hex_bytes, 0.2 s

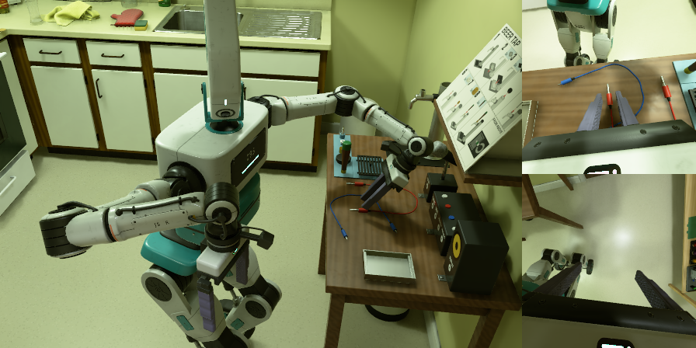R -65 803 691, 0 100 0, -44 0 -90, 128. L 355 990 1273, -53 85 4, 7 0 100, 33. Base. Camera 1035, 1 57 82, 100 -1 0

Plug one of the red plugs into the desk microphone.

800800800800800800000800800800801809807BEE800800800
